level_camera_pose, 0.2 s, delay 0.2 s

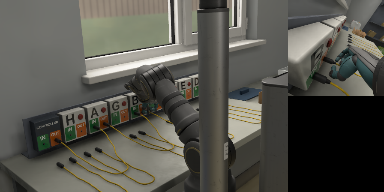R -7 438 1363, -25 91 33, 80 0 59, 8, tips 14 25 91, 15 54 92, 5 36 61. Base. Camera 487, -2 25 97, 100 6 0
R498610591475591533580500559008t500500500i500500500m500500500 B500500500

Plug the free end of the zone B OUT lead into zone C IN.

R494603574475591534581500559011t501497500i500502499
